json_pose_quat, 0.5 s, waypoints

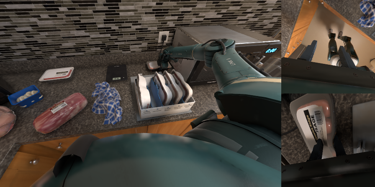R 639 -521 949, 49 -17 -86, -81 28 -52, 29. L 299 258 1280, 1 0 -100, 0 -100 0, 59. Base. Head -29 49. Camera 98 -38 1407, 58 -32 -75, -48 -88 0
{"right": {"position": [0.639, -0.521, 0.949], "rotation": [0.155, -0.558, 0.785, -0.218], "gripper": 0.029}, "left": {"position": [0.299, 0.258, 1.280], "rotation": [0.002, 1.000, -0.001, 0.004], "gripper": 0.059}, "base": [0.000, 0.000, 0.000], "head": [-0.499, 0.851]}

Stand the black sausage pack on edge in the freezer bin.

{"right": {"position": [0.634, -0.518, 1.021], "rotation": [0.078, -0.575, 0.807, -0.109], "gripper": 0.023}, "left": {"position": [0.298, 0.258, 1.280]}}
